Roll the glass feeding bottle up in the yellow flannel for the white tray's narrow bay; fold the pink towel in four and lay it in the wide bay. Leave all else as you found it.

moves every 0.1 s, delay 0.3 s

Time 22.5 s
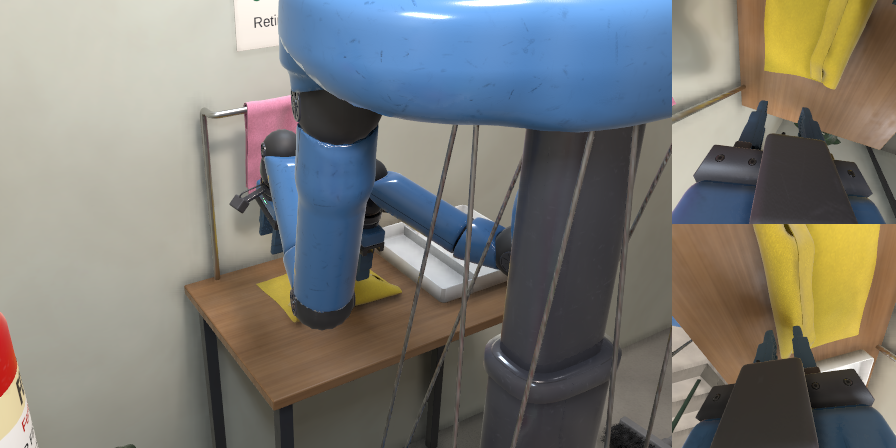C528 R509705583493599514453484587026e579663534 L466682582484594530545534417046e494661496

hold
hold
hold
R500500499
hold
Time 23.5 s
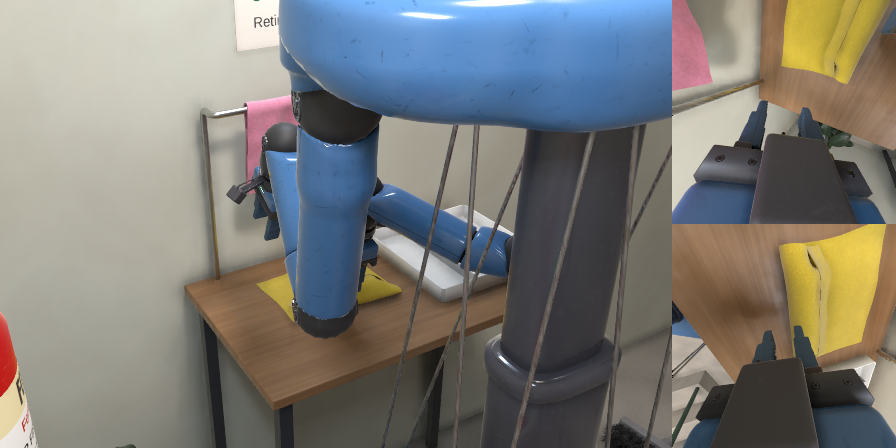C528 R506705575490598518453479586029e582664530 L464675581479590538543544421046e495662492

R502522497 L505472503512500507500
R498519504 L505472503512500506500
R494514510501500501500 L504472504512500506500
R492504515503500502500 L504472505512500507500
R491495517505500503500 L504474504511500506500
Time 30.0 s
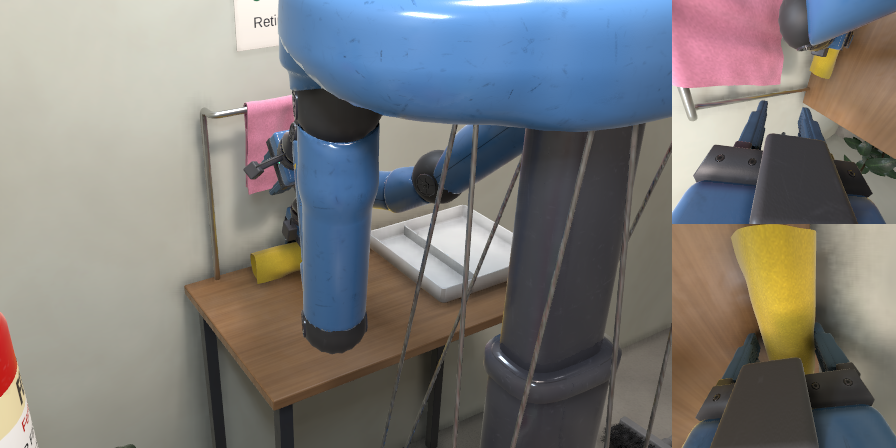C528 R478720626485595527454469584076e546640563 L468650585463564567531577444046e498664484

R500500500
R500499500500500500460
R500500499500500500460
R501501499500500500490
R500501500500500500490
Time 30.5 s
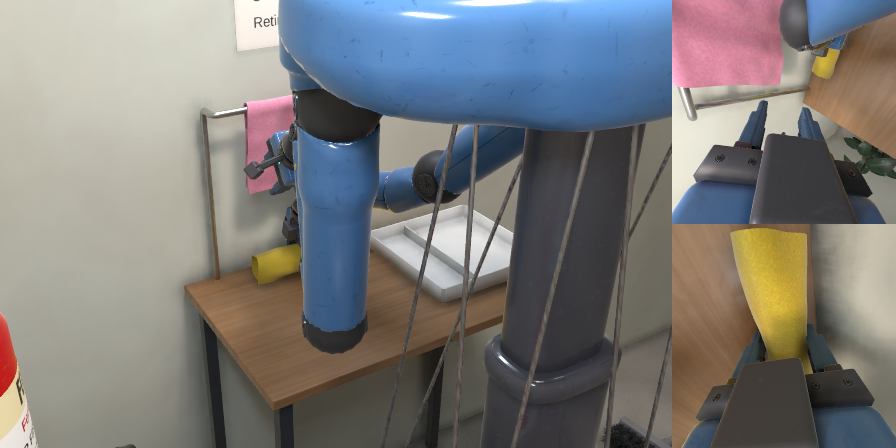C528 R478720626485595527454469584055e546640562 L468650584463564567531577444046e498664484

R500501500500500500490
hold
hold
hold
hold
R504489494
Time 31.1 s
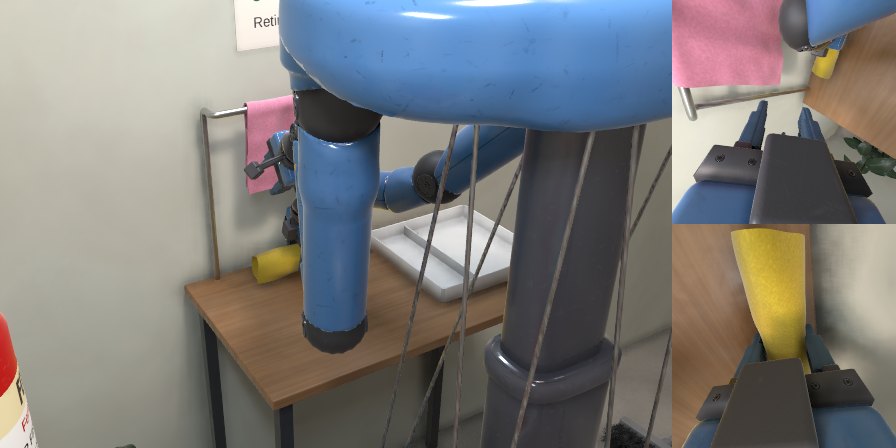C528 R478720626485595527454469583054e546640562 L468650584463564567531577444046e498664484

R507477488
R510474487500502501500
R512473491499505501500
R516477496498509501500
R519482501497513501500
R521486505497515502500
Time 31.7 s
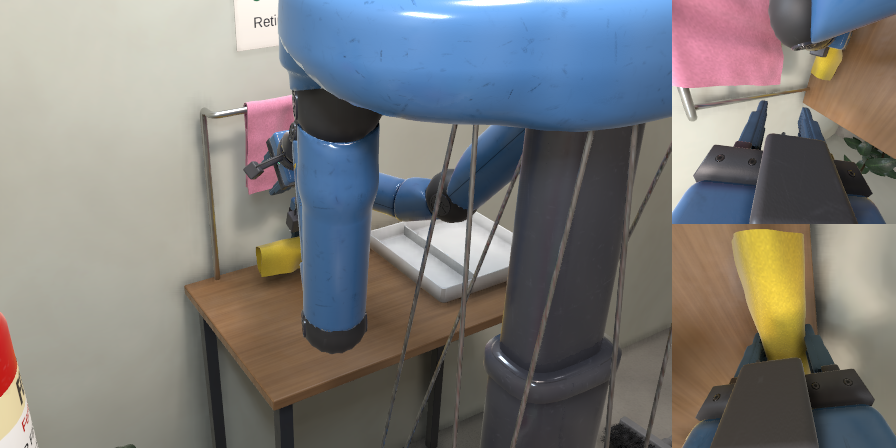C528 R481711621485595527457469585054e552647557 L468650585463564567531577444046e498664484

R522486507497517502500
R523487507496518502500
R523487507497518502500
R523487507497518502500
R523487506496517502500
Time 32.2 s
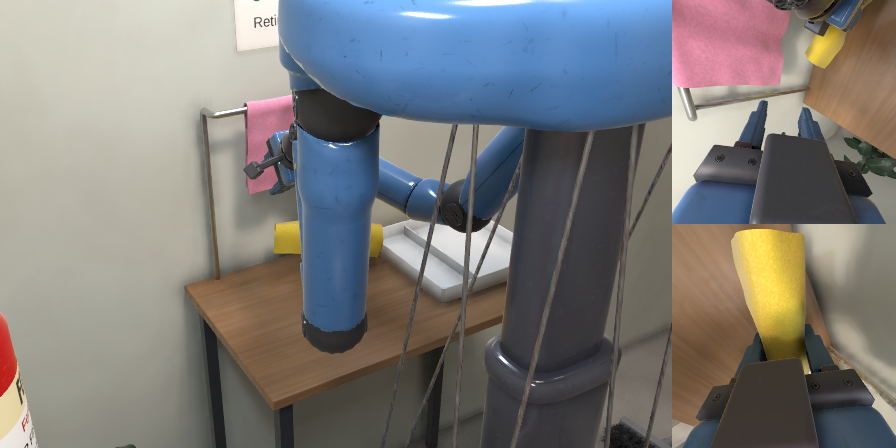C528 R493702623489596525482473595054e558651555 L468650585463564567531577444046e498664484

R524488507496517502500
R524488507497518502500
R525489506497518502500
R528491505496517502500
R530494504496517502500
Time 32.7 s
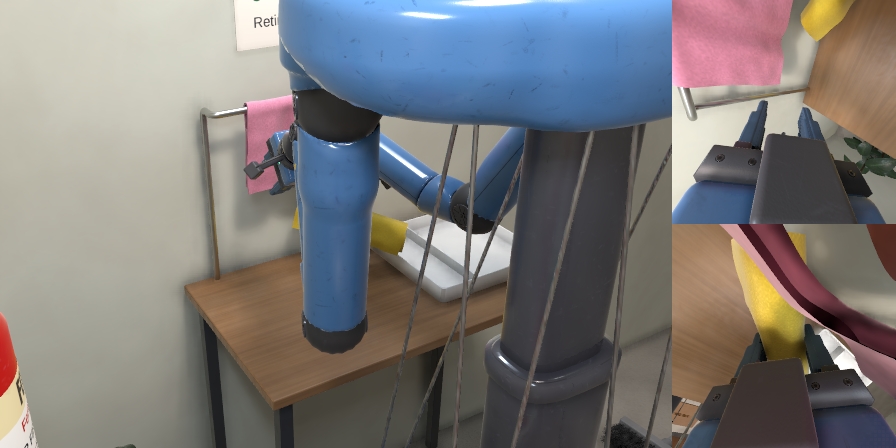C528 R506695627493597522516480597053e563652556 L468650584463564567531577444046e498664484

R532496504497518502500
R535498504497517502500
R537499504496517502500
R538500503496518502500
R538501503497518502500
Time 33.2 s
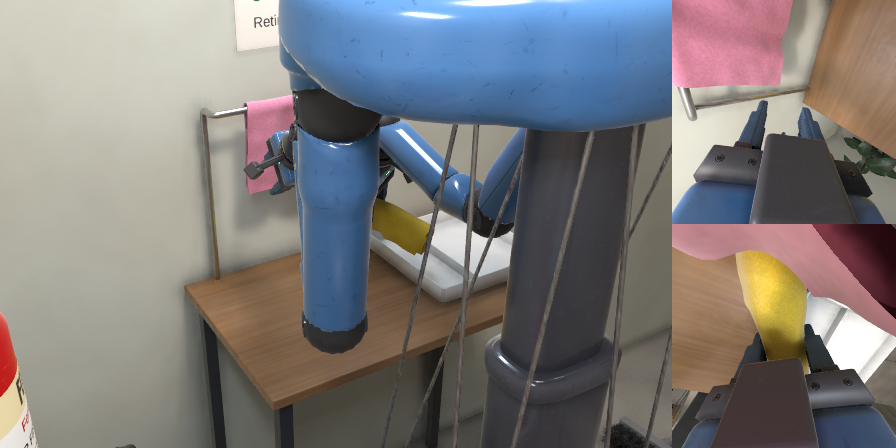C528 R522692630495598517549487586053e570654557 L468650584463564567531577444046e498664484

R538501503497517502500
R538500503497517502500
R538500503496517502500
R535501503496516502500
R521501502498510501500
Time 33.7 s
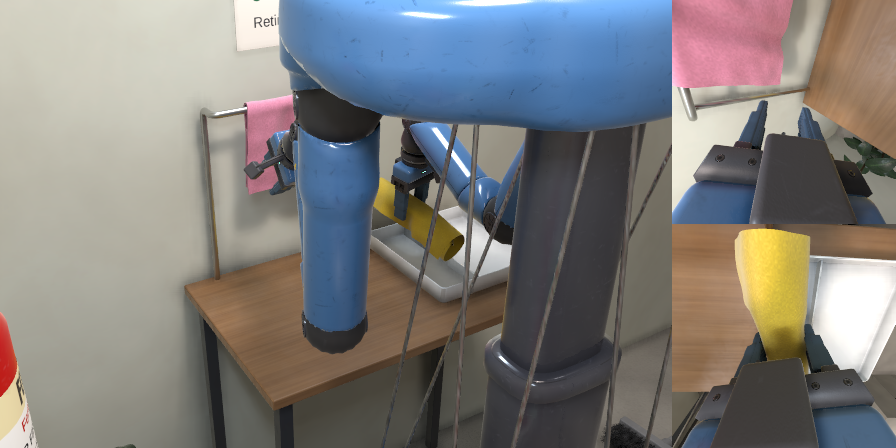C528 R543693631495599512575495566053e579657555 L468650584463564567531577444046e498664484

R507500500
hold
R499499500500500500500
hold
hold
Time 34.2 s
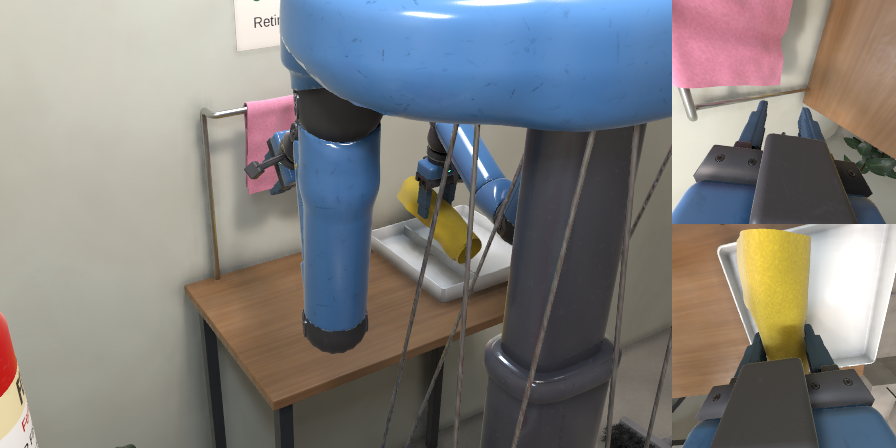C528 R555693633495599509586500551053e584658555 L469650585463564567531577444046e498664484

R500513500498500499500
R498526500496501498500
R496529499495501497500
R494526497496500497500
R491522495497500498500
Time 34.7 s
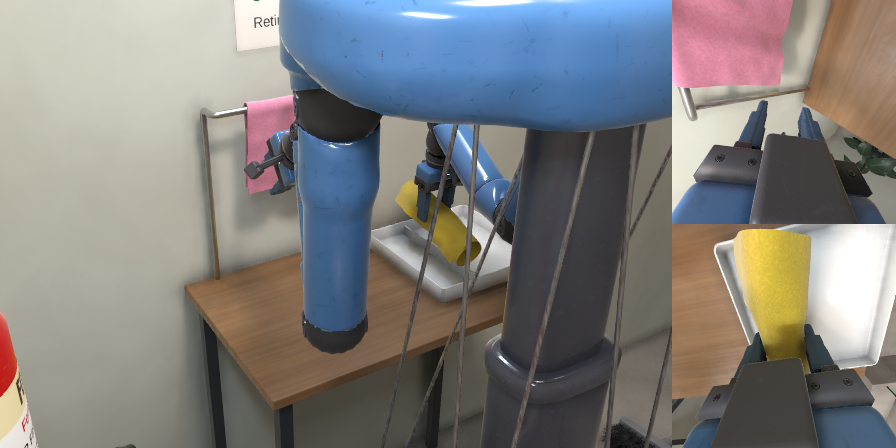C528 R555697633496600507586500550053e583658555 L468650584463564567531577444046e498664484

R488517493
R488515493499500500500
R489514493
R491513495
R495513497
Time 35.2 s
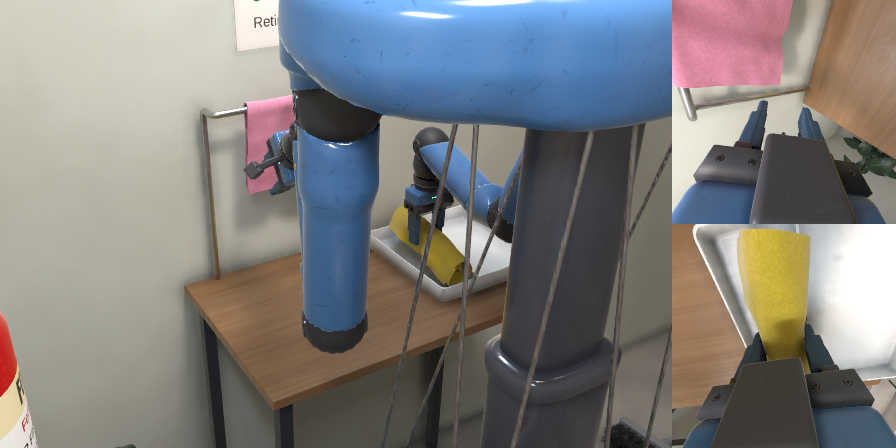C528 R550710630500600501587500550053e581657556 L468650585463564567531577444046e498664484

R498512499
R499510499500500500517
R500505500
hold
hold
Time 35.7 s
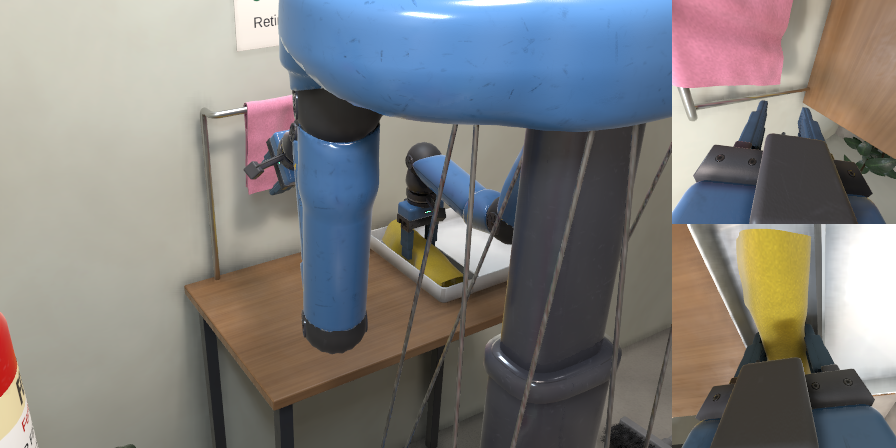C528 R547718629500600500587500550053e580658556 L468650585463564567531577444046e498664484

hold
R500500500
hold
hold
hold
R500483500
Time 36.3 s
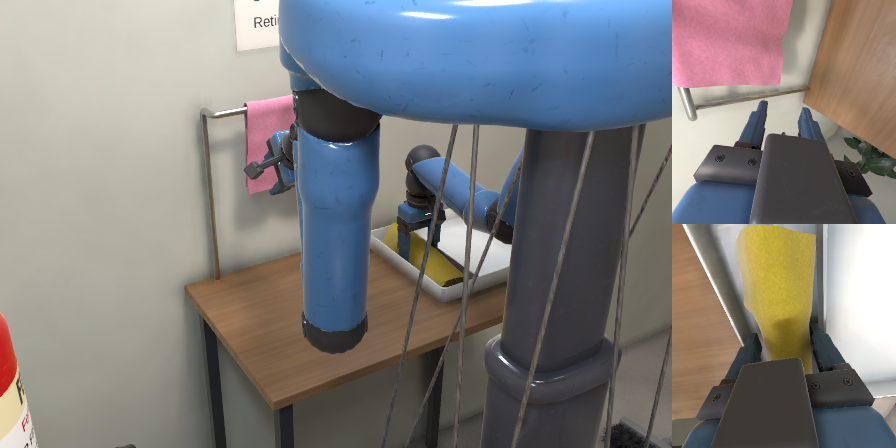C528 R547719629500600500587500550070e580658556 L468650584463564567531577444046e498664484

R500467500
R498463500501498500500
R495465500503495500497
R491467500507491501500
R489469500509488501496
R487471501510486501500
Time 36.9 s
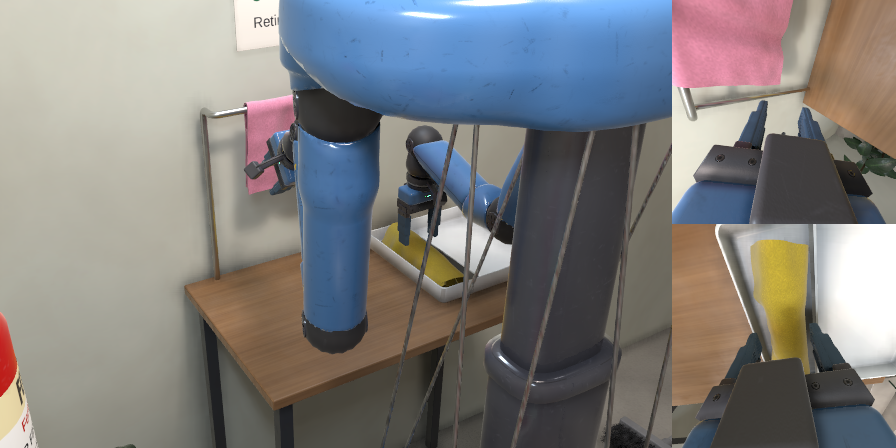C528 R546706629500600502586499552070e580658556 L468650584463564567531577444046e498664484

R486471501511485501497
R485471501511485501500
R485470501511485501500
R485470500511485501500
R485470500511486502497
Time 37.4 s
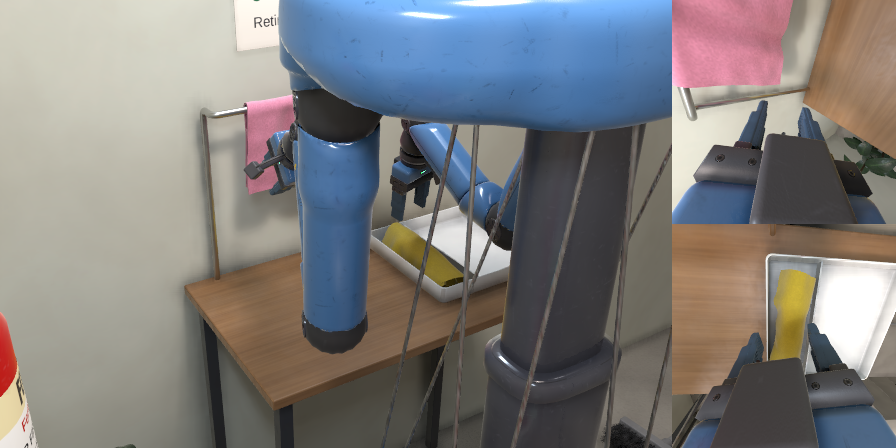C528 R539689629495598520570489570065e579659552 L468650584463564567531577444046e498664484

R485470501511486502500
R485470501511485501500 L500499500
R485469500512485500500 L500497502
R485468500512486499496 L500493505
R486467501511486498500 L500488507
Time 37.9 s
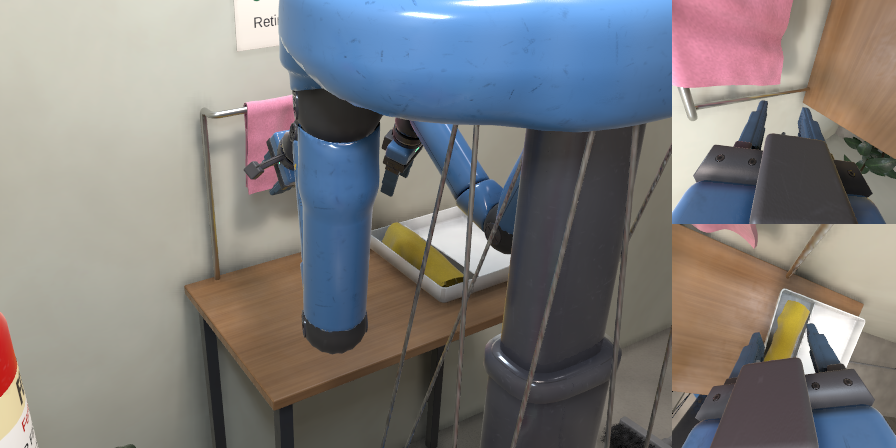C528 R531672629484591537549474584062e578659550 L468650584463564567531577444046e498664484

R486466501511486497500 L499484510
R486465501511486496500 L499480514
R486464501511486495497 L499476516500500500503
R486463501511487494500 L499473517
R486463500511487493500 L499471518
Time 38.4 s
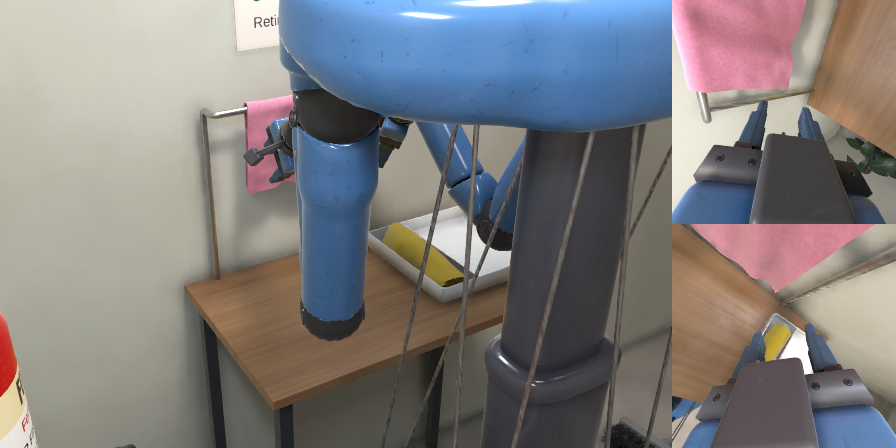C528 R523654630475582551523454586058e574658551 L468644588463564567531577444046e497663491

R486463500511487493500 L499470519
R486463500511487493496 L499471518
R486463501512487493500 L500471518
R486463501512487493500 L500471518
R486463500511487494500 L499471518
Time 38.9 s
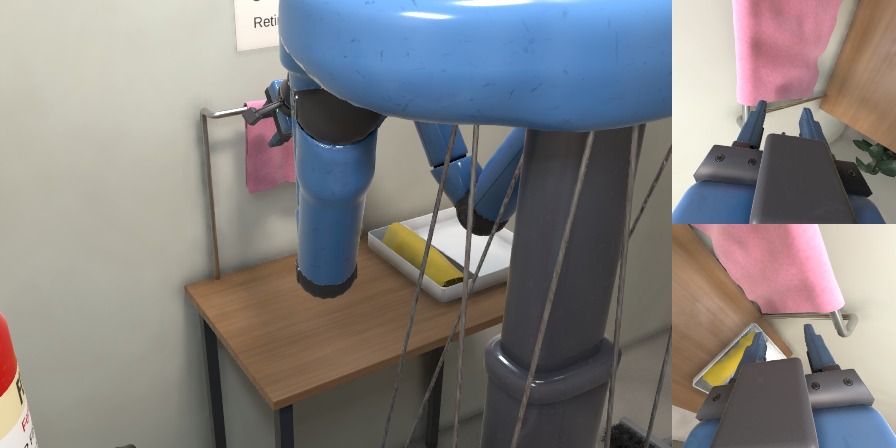C528 R515633630470574560495436576051e566653557 L467629598463564567531577444049e495656510

R487465500510488494500 L499473517
R492478500507493496500 L500483510
L500494503
hold
hold
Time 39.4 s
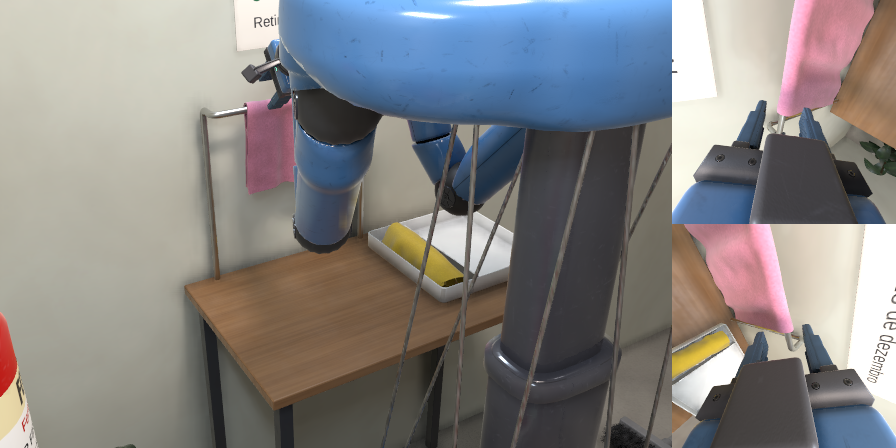C528 R508614630464565567470424557051e556646563 L467614608463564567531577444049e493646528

hold
hold
R494510508497500499500 L495510507497500499500
R489519515495500498497 L490520513495500497500
R488521517495500497500 L489521515495500497500
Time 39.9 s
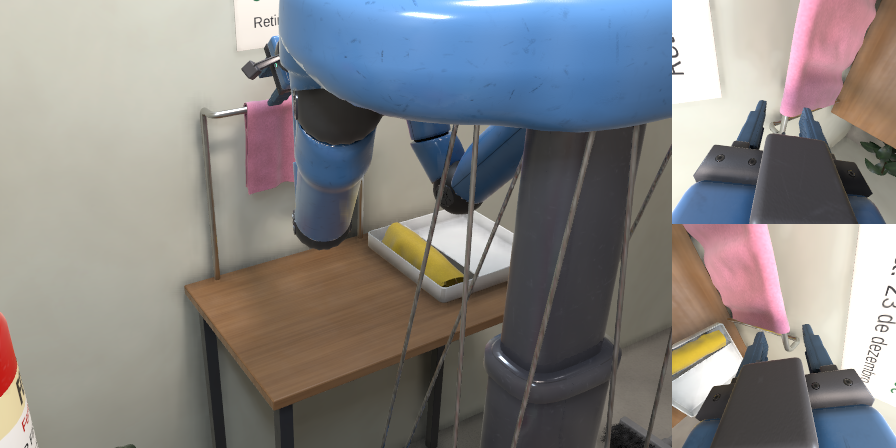C528 R508613630464564568469423556051e556646563 L467613608463564567531577444049e493645529

R489518516496500498500 L490518514496500498495
R492514512498500499500 L493514511498500499500
R496510508499499500496 L496510508
R499504504 L498504503
R500500501501500500500 L500500500
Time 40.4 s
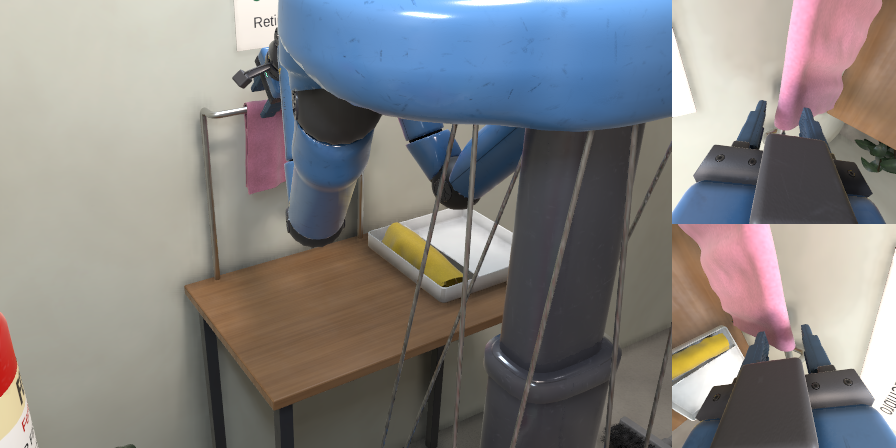C528 R502623638466571562467429562048e555644565 L462623615466571562534571438049e491644530

hold
R500500499500500500495 L500500500500500500495
hold
R500500500500500500495 L500500500500500500495
hold
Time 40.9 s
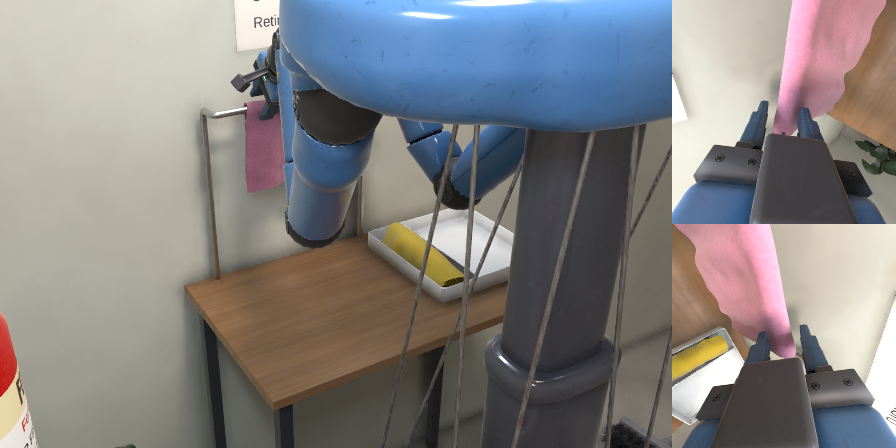C528 R501624640466570562466429562039e556644565 L462624617466571562534571438039e490644529

R500499500500500500495 L500499499500500500495
hold
R500500499500500500495 L500499500500500500495
L500500500
R500499500500500500495 L500500500500500500495
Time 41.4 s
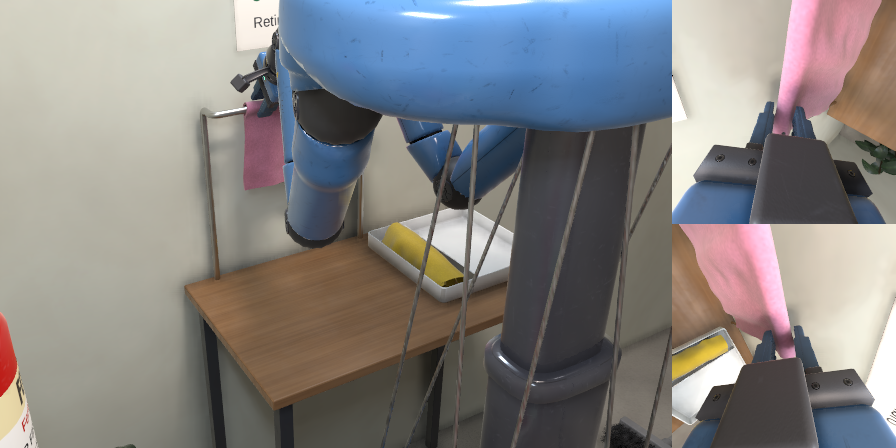C528 R501624640466571562466429562029e556644565 L461625617466571562534571438029e490644529

hold
R500499501500500500495 L499499501500500500495
hold
L500498501
R501497499 L500496499
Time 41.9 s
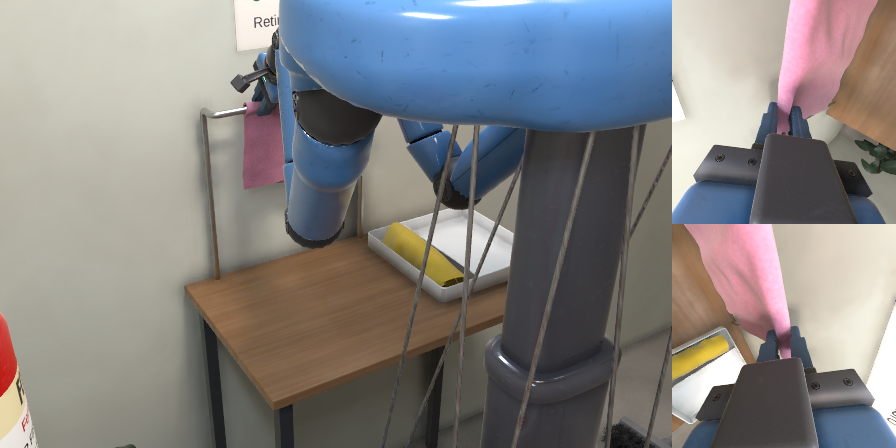C528 R501625639466571562466430562019e556644565 L462625616466571562534570437019e490644529

R502495497501500501495 L501494497501500501495
R502493496 L502493496
R503492494500501500505 L503491495
R504491493500501500505 L504490494501500500495
R504491493500500500505 L504492493
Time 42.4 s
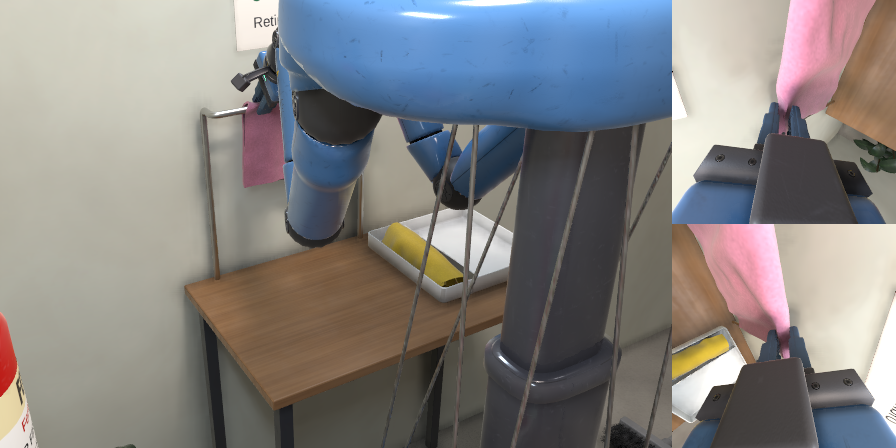C528 R502624639466571562466429562015e556644565 L462624615466571562534570438016e490644530

R503495495500500500505 L503495495500500500497
R501498498500500500505
R500500499500500500505 L501499499500500500497
hold
hold
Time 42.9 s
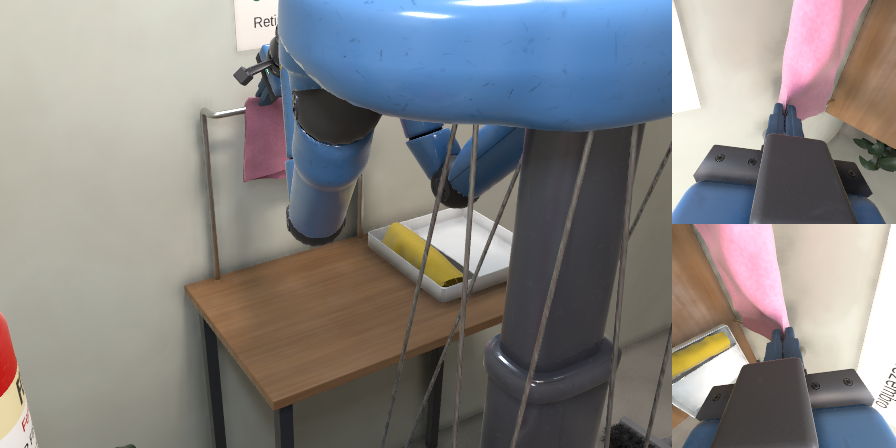C528 R504620636466570562467429562006e555644566 L463620613466571562534571438006e491644530

hold
hold
L500499499500500500505
hold
hold
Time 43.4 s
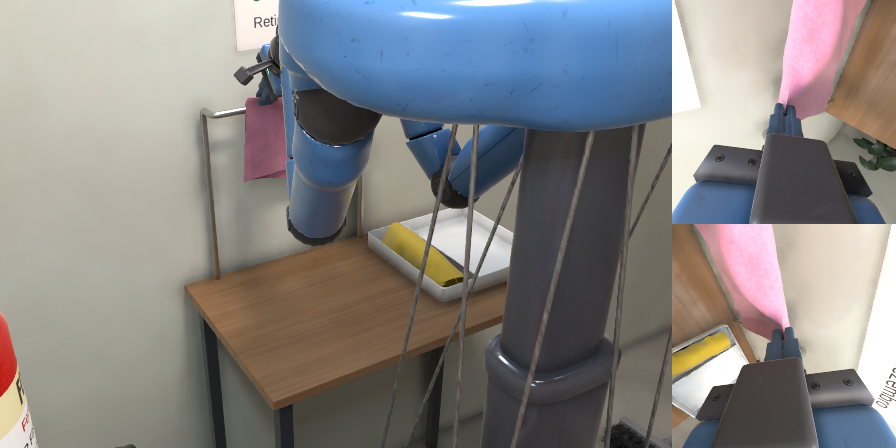C528 R504620636466570562467429562006e555644565 L464620613466571562534571438004e491644530

R509499483502500501490 L508499485502500501490
R517500468504500502500 L516500471504500502500
R520507462504500502500 L518507465504500502500
R518516462 L517517464
R515528465 L515529466
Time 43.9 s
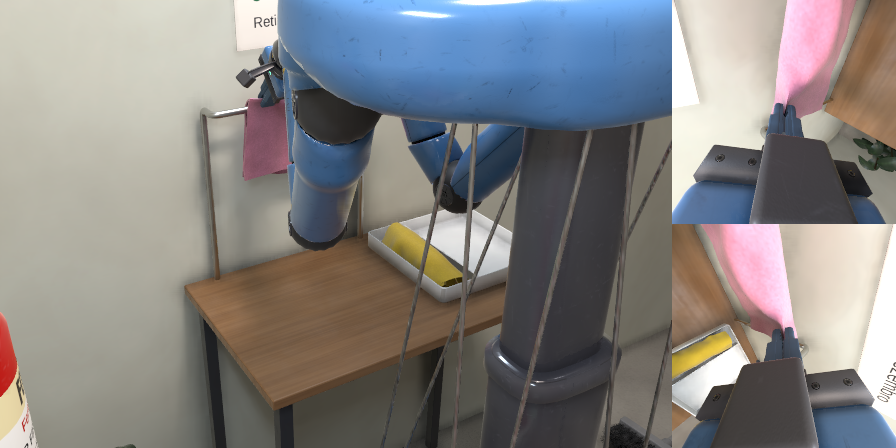C528 R506620631465569564468427561006e556645564 L466620609466569564533572440005e492645529

R512537469498500499500 L512537469498500500500
R509542475497500498500 L509541475496500499500
R505542482496500498500 L505542482496500498500
R500542492495499497500 L500543492495500497500
R495543502493499496500 L495543502493500496500
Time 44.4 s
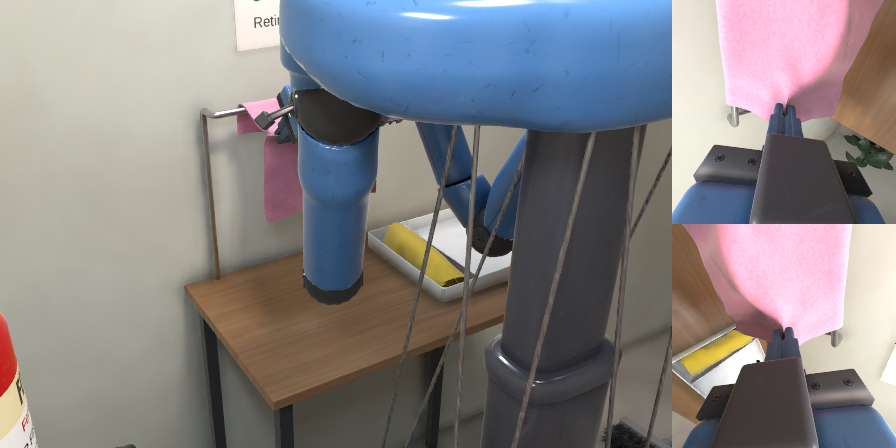C528 R515634612465568565468427560005e569658546 L474634590465568564532573440004e497658508

R490543513492500496500 L489543513492500495500
R486544521491500495500 L485543520491500495500
R486544521491500495500 L486544521491500495500
R489544516492500496500 L489545516492500496500
R494544507494500497500 L495544507494500497500
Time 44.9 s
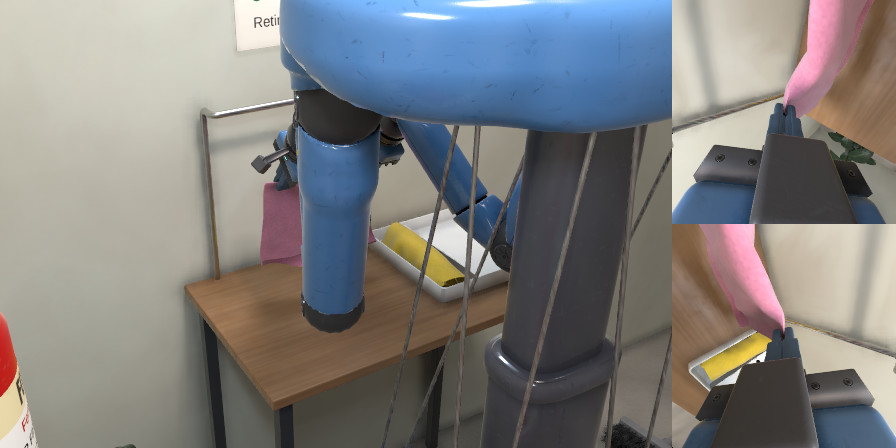C528 R512658612470577556463437568005e578662538 L472658590470578555537563432004e497662495

R500544497495500497500 L501544498495500497500
R507542488495500498500 L507542488496500497500
R511538481496500498500 L511538480497500498500
R514536474497500498500 L514536475497500498500
R515534470498500499500 L515534471497500498500
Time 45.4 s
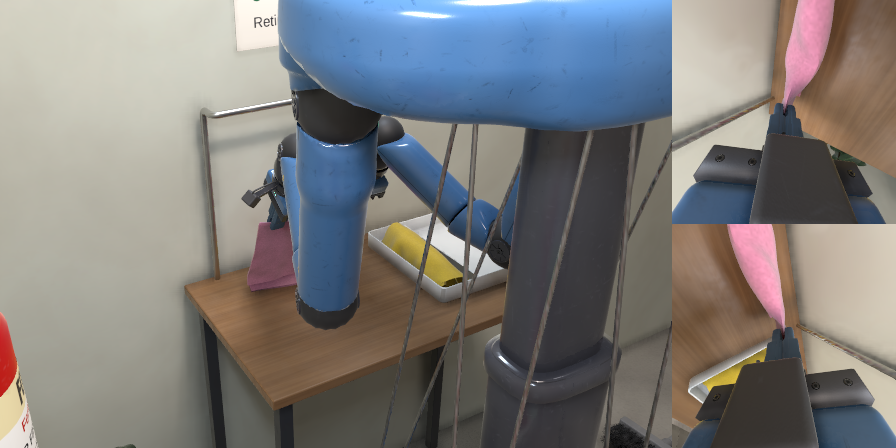C528 R509683617476586545459449576005e577661540 L468683595475586545541551425004e496661496

R516534470497499499500 L516533470497501499500
R517533470497500499500 L517532470497501499500
R517530469497500498500 L517531469497500498500
R517527469 L517528469
R517524469497500499500 L517523468498500499500
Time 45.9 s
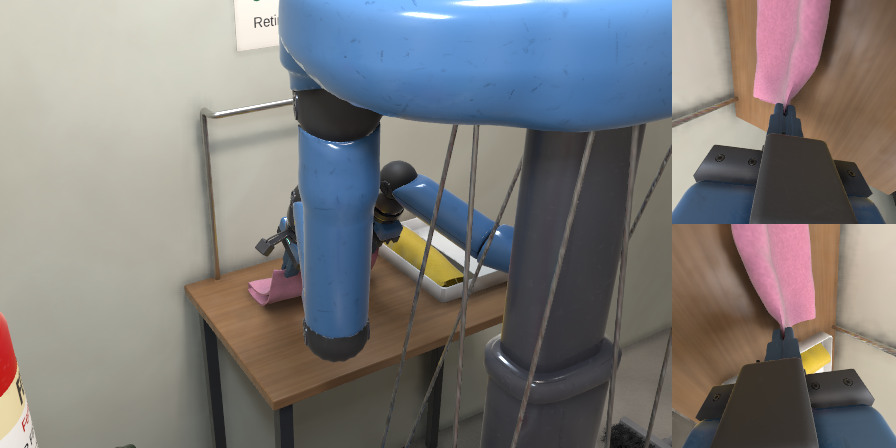C528 R517703602478589540458454578005e589664529 L476703580478589540542546422004e499664480

R517520468497500499500 L517520468498500498500
R517515469498500499500 L517516469498500498500
R516512470 L517512471
R515508472 L515508472
R515506473 L514506473499500500500
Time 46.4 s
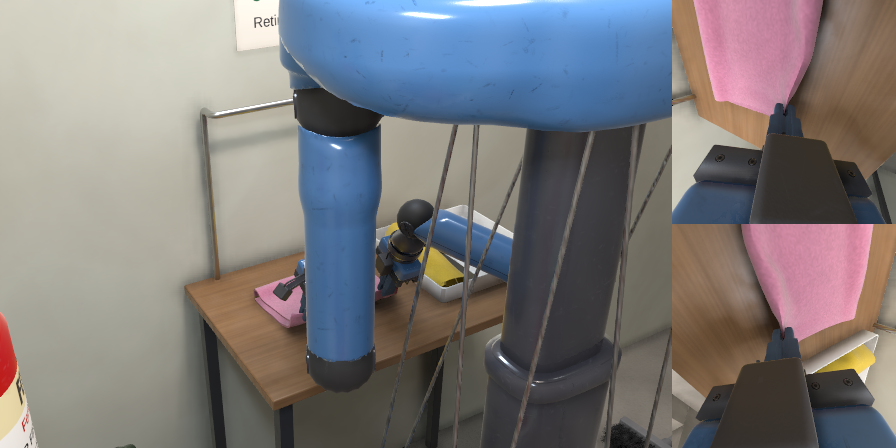C528 R526717585480591537457458580005e602664518 L486717563480591537544542420004e500664463

R515505473 L515504474
R513504476499500500521 L513504476500500500522
R508502486 L508502485
hold
hold
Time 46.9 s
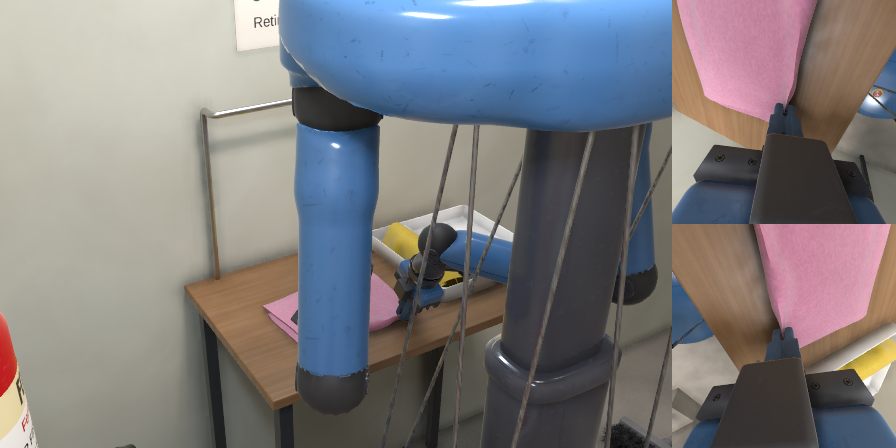C528 R535721569480591536457459580005e616661512 L494720548480591536544541420004e497661448

hold
R500500500
R500500499
hold
hold
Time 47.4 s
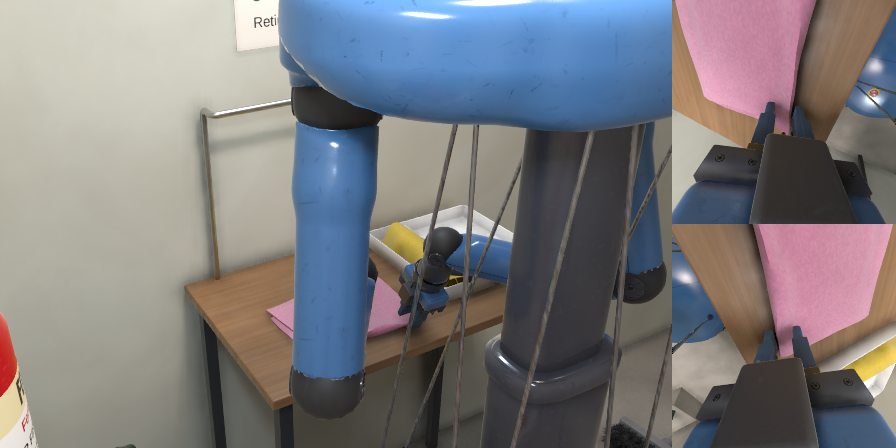C528 R536721567480591536457459580026e619660512 L495721545480591536544541420026e496660445

L500500500
hold
R500497500 L500498499
R502485496 L502485496
R504473492500500500503 L504473493
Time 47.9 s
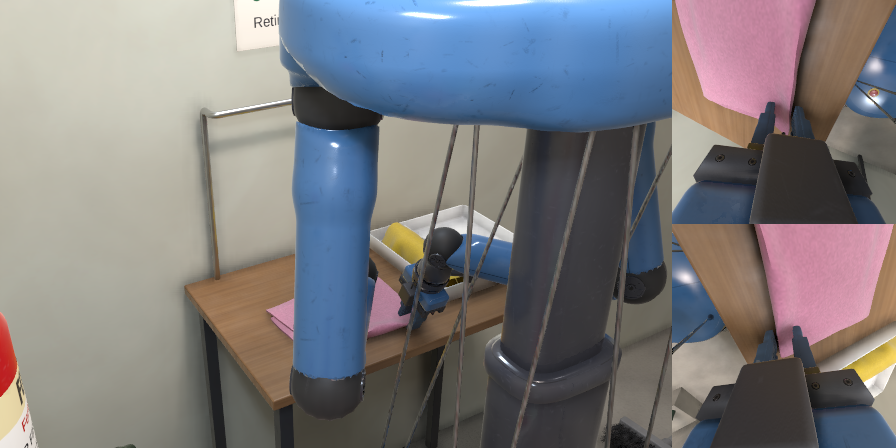C528 R536721567480591536457459580026e619660512 L495721545480591536544541420026e496660445

R504473492500503501500 L503473496500497499500
R501479494499507503506 L501479501499492498505
R498488497497511504500 L498488509499488496500
R497495500497514506504 L495495516500485495509
R496498500497516507500 L494499517500483495500
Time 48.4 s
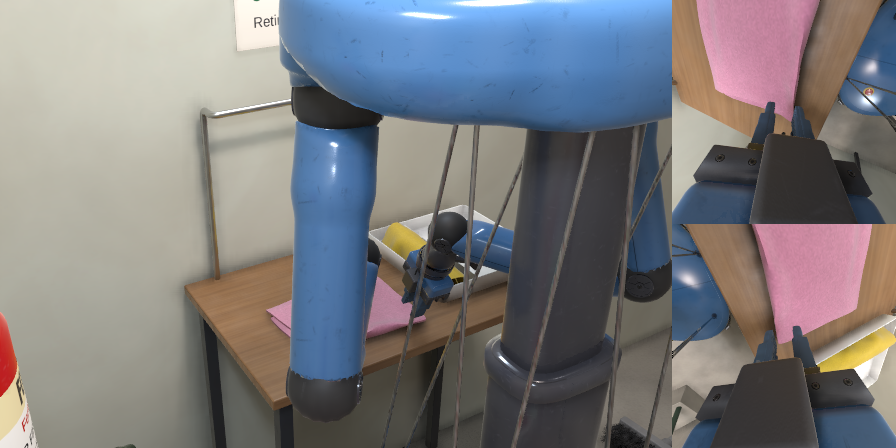C528 R537711564480591536460459582026e622660512 L497711543480591535547540422026e495660443

R496498499496516507503 L495499516500483494504
R496498499496516507500 L495498516500483494500
R496497500497516507504 L495497516500483495503
R496497500497516507500 L495498517500483495500
R496498499497516507504 L495498517500483495504
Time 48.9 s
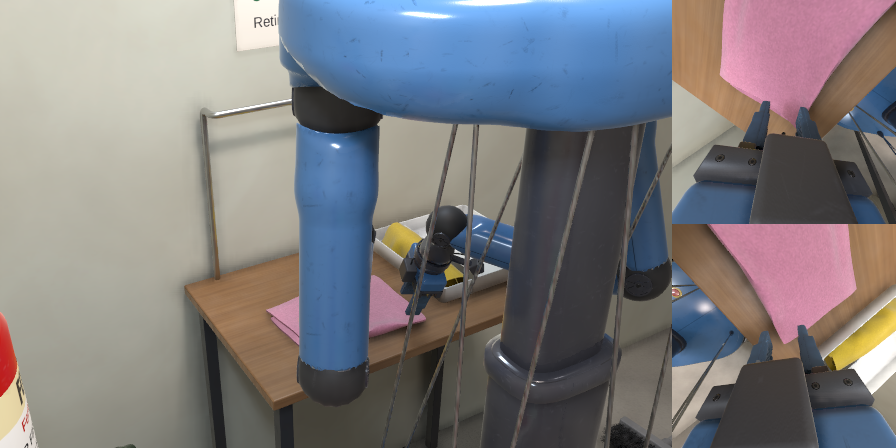C528 R535708563479591536490461592039e622660513 L494708551480594529572534439039e498663454

R496498499497515507500 L495498517500483495500
R496498499497515507503 L495498516500483495504
R496497499496516507500 L495498516500483494500
R497497499496516506504 L495498517500483494503
R496498499497516506500 L495498516500483495500
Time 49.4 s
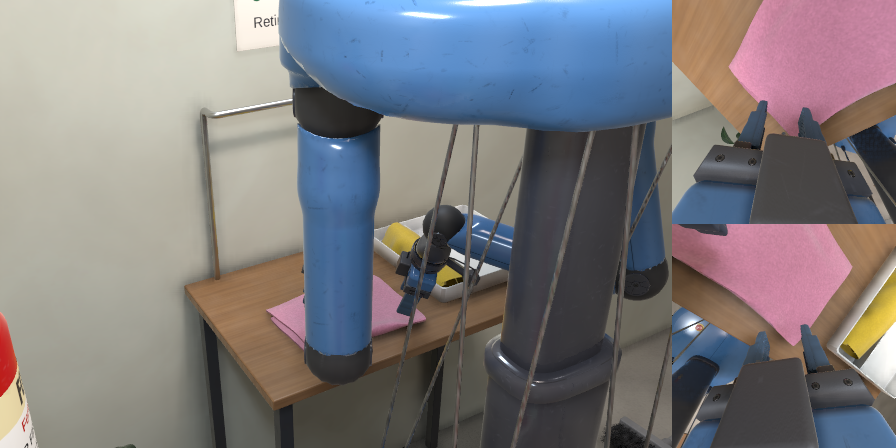C528 R533707563478590537523468592050e621660514 L491707561481596522591526467050e500665467

R496498499497515507504 L496497516500483495504
R496498500497515507500 L496498517500483495500
R495498499497516507504 L497499517500484495504
R491499496497516507500 L501500517500484494500
R488501494496516507504 L506501517500483494504
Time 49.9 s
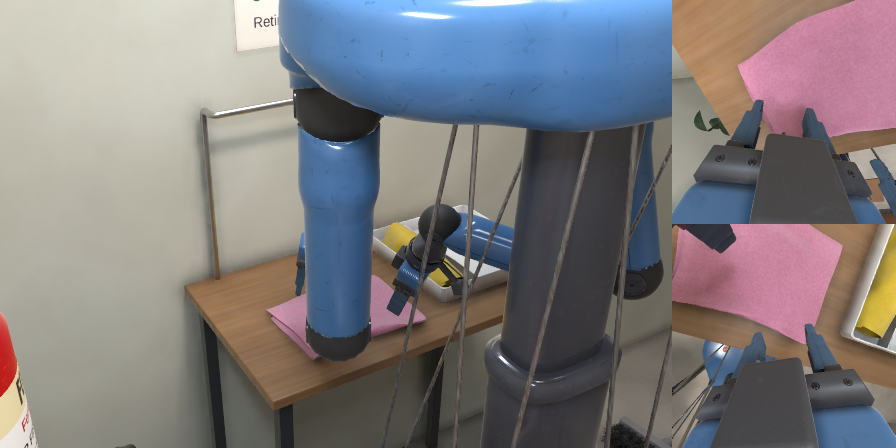C528 R531706563478590538554478582058e620661515 L489706570485597516599516499057e500664480

R483503491496516507500 L513503518500483495500
R478505489497515507504 L518505519500483495505
R476506487497515507500 L522506519500483495500
R476506487497515506500 L523506517500484495500
R485504492498509504500 L515503510500491496500
